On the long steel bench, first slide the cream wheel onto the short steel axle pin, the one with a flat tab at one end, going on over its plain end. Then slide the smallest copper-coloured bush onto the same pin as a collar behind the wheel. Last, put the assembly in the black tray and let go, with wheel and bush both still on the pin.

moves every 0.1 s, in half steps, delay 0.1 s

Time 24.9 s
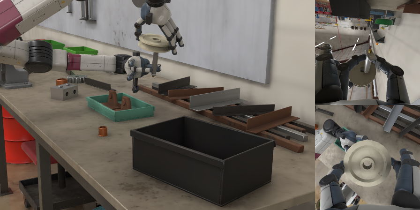C514 R500540630500586551591521465102t500439645i523582644m500559647r477577645e455490533 L496566640550494414586501551011t500518644i523411640m500490645r477418644e393559662

R505510519
R501514508
R498518502
R498516502
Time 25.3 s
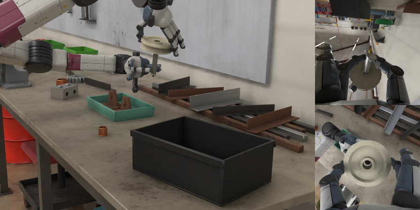C514 R500543634500586550591521465102t500439645i523582644m500559647r477577645e455494539 L496566640550494414586500550011t500519644i523411640m500490645r477418644e393559662

R497512504
R498508502
hold
hold
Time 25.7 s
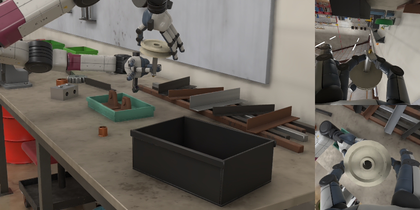C514 R500546634500586550591521465102t500439645i523582644m500559647r477577645e455494539 L496566640550494414586500550011t500519644i523411640m500490645r477418644e393559662

hold
hold
R497508504
R497520506
R494536509e508516499
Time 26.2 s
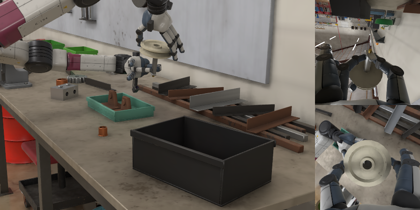C514 R500547634500586551591521465102t500439645i523582644m500559647r477577645e455494539 L496566640550494414586500550011t500519644i523411640m500490645r477418644e393559662

R492546509
R492546509
R492540509t500523501i500499500m500465499
R493528507t500508501m500488501
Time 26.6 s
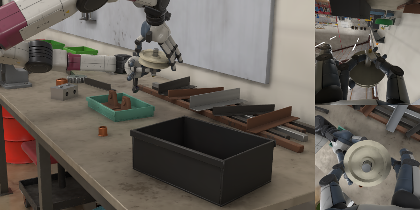C514 R499556636500586551591521465102t500439645i523582644m500559647r477577645e457497539 L496566640550494414586500550011t500519644i523411640m500490645r477418644e393559662

R495516503t500499500i500501500m500501500
Rt500497500i500501500m500501500
Rt500496500m500502501 Lt500478490m500535476
Rt500495501m500502501
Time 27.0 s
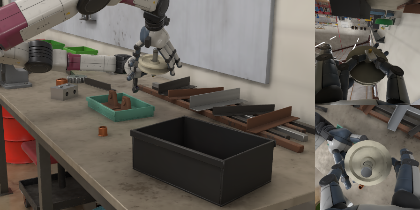C514 R498559637500586551591521465108t500437645i523583644m500563646r477577645e457499540 L496566640550494414586500550011t500519644i523411640m500490645r477418644e393559662

R500500500t500492500i500510494m500508500r500512494
Rt500493500i500511493r500515492
Ri500511493r500519489
R500498500t500502500i500513489m500497500r500517488
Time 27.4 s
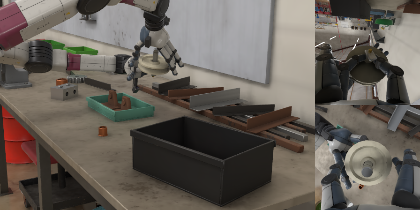C514 R498559637500586551591521465123t500429645i523591639m500570647r477588639e457499540 L496566640550494414586501550011t500518644i523411640m500490645r477418644e393559662

R500490498t500511500m500488500
R501476494m500488500r500506495
R497458483498498500500t500508500m500489500
R488448472496494499500t500506500m500503500
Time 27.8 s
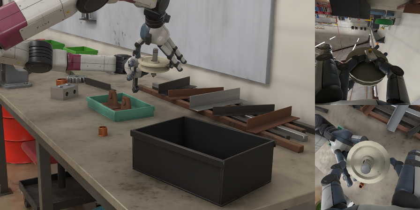C514 R498556636500586550591521465105t500438645i523598633m500561647r477602629e457498539 L496566640550494414586500550011t500518644i523411640m500490645r477418644e393559662

R470454459492490497500t500505499m500504500
R454472450490488496500t500506499
R438498445487486496500t500507500e489462445
R428518444487484496500t500508500e488466447
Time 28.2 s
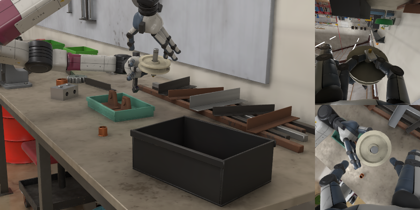C514 R491548627499589546594517471102t500444645i523598633m500563647r477602629e454489532 L496566640550494414586500550011t500518644i523411640m500490645r477418644e393559662

R426534445487482496500t500507500e485468455
R428544447485482495500e485474465
R431554454485482495500t500504500e489482478
R434564459485482495500t500503500e492488487
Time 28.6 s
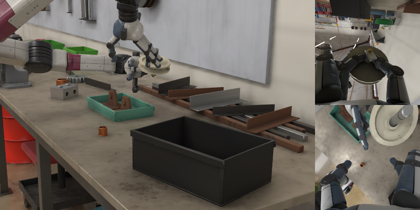C514 R476556616498593536598510481095t500450645i523598633m500564647r477602629e452483522 L496566640550494414586500550011t500518644i523411640m500490645r477418644e393560662

R439574462485482495500t500503500
R447578465487482496500t500503500
R454582470487482496500t500503500
R462584475487484494500t500503500
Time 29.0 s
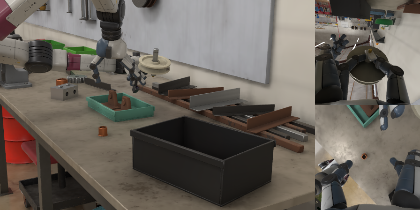C514 R464571608497596527600505493092t500453645i523598633m500564647r477602629e450481522 L496566640550494414586501550011t500518644i523411640m500490645r477418644e393559662

R469588481487484494500t500503500e505516541
R476586486487484496500
R486568489490488496500t500502500
R490544496494492497500t500493500m500496501
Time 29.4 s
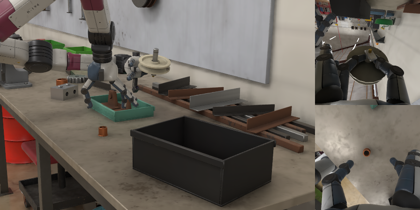C514 R458590604498598517600501505090t500456645i523598633m500564647r477602629e451483530 L496566640550494414586500550011t500518644i523411640m500490645r477418644e393559662

R494522497t500501500i500503498m500482502r500497503
Rt500498500i500505496m500494500r500501500
R500500500t500505500m500491499
Rm500493499r500501499
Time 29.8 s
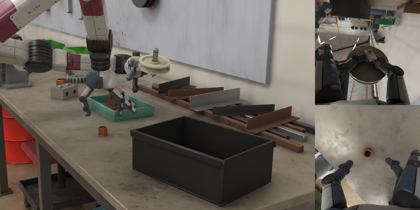C514 R457594603499599516600500507081t500454645i523601631m500553648r477602629e451485534 L496566640550494414586500550011t500518644i523411640m500490645r477418644e393559662

Rm500490499
Rt500504500m500489500
Rt500505500m500488500
Rt500503500m500495500
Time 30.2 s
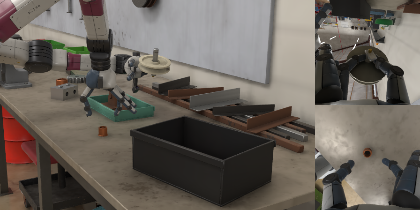C514 R457594603499599516600500507066t500458645i523601630m500543647r477601631e451485534 L496566640550494414586500550011t500518644i523411640m500490645r477418644e393559662

Rt500504500m500495500
Rt500507499i500500499m500489498r500501499
Rt500517497i500498502m500474494r500498502
Rt500503499i500501499m500496499r500501499
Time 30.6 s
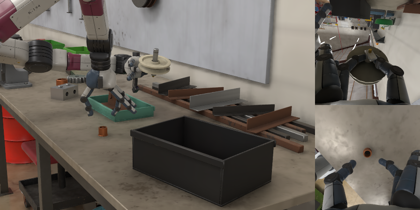C514 R457594603499599516600500507051t500464645i523600631m500532646r477601631e451485534 L496566640550494414586500550011t500518644i523411640m500490645r477418644e393559662

R500508500t500501500i500503497m500502501r500502498
R502518502t500500501m500506503r500503497
R501532506i500504497r500503497
R500542510i500503498r500504497
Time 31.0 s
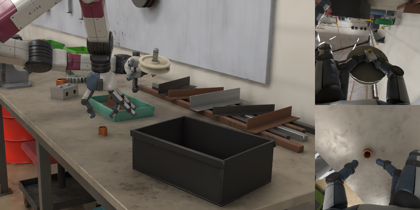C514 R457596604499599516600500507042t500469645i523599632m500528646r477600632e451486535 L496566640550494414586500550011t500518644i523411640m500490645r477418644e393559662

R501542508i500503497
R501536506i500501499e507522519
R499530504i500501499r500501499e508520513
R499526504t500502500m500498500
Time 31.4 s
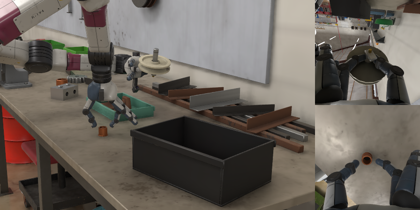C514 R457605605499599515600500507039t500470645i523601631m500528647r477603629e452490540 L496566640550494414586501550011t500518644i523411640m500490645r477418644e393559662

R499520504t500505500m500495500
R500514502
R500506500t500505500m500495500
Rt500505500m500495500
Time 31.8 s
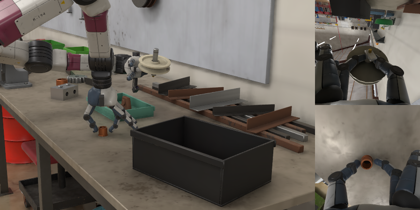C514 R457609606499599516600500507032t500474645i523601631m500524646r477603629e453493542 L496566640550494414586500550011t500518644i523411640m500490645r477418644e393559662

Rm500495500
Rt500502500m500499500
Rt500507498i500501499m500488496r500498502
Rt500517493i500498502m500474488r500494505
Rt500526488i500495504m500462479
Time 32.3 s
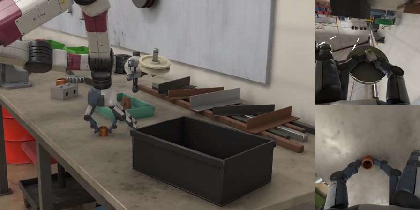C514 R457609606499599516600500507025t500477645i523601631m500520646r477602629e453493542 L496566640550494414586501550011t500518644i523411640m500490645r477418644e393559662

Ri500493506m500464481r500494505
Ri500493506m500464481r500494505
Ri500494505r500494505
Rr500493505
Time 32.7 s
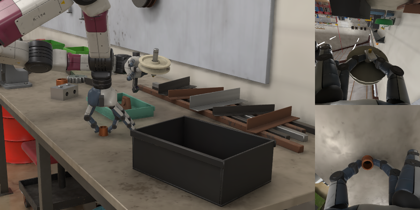C514 R457609606499599516600500507023t500479644i523594637m500519646r477595636e453493542 L496566640550494414586500550011t500518644i523411640m500490645r477418644e393559662

Rt500520492i500496503m500469485
Rt500514495i500497502m500477491r500495503
R500500500t500510497m500483494r500496503
Rr500496503
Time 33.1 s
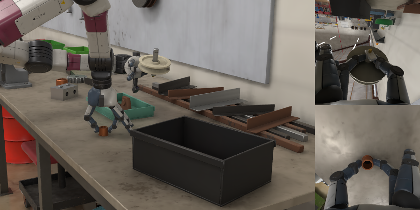C514 R457609606499599516600500507023t500478644i523589640m500520646r477588640e453493542 L496566640550494414586500550011t500518644i523411640m500490645r477418644e393559662

hold
Rr500501499
R498488498500502500500
R498472498502504502500
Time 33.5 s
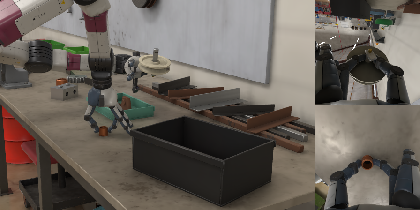C514 R457609606499599516600500507024t500478644i523588641m500520646r477585643e453493542 L496566640550494414586501550011t500518644i523411640m500490645r477418644e393559662

R505448497503508505500
R511426496503514505500
R522410502505516505500e499472445
R529404507507518507500t500512496m500481493r500505497
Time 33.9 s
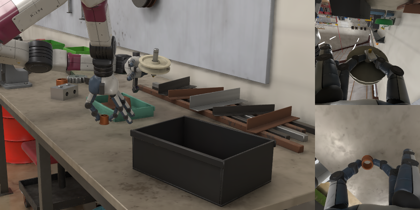C514 R459596605498598518600502499024t500478644i523588641m500520646r477583644e452488536 L496566640550494414586500550011t500518644i523411640m500490645r477418644e393559662

R541404511507518509500t500515495m500477491
R546404516507518509500t500517494m500475489
R548408518507518507500t500519493m500471487
R549410520507518507500t500520492m500470485e500496486
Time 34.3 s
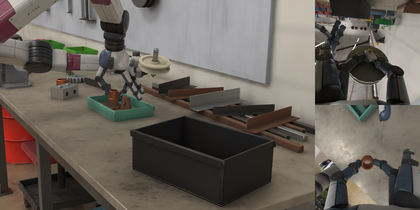C514 R467576608495597524599509486023t500478644i523588641m500519646r477587641e452484526 L496566640550494414586501550011t500518644i523411640m500490645r477418644e393559662

R555414521505518507500e504504490
R559414522507520507500t500517493m500473488
R561416524507520507500t500520492m500470486
R561416526507518507500
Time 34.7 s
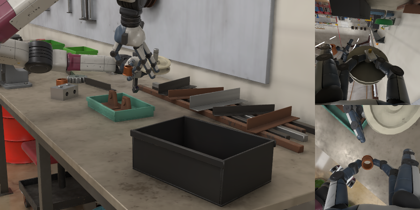C514 R479557613493595529595515473023t500478644i523588641m500519646r477588641e453484524 L496566640550494414586501550011t500518644i523411640m500490645r477418644e393560662

R562424527507518505500
R562432527507518505500t500522491m500467483
R551448521505514505500t500525489m500463480
R536466516504508503500
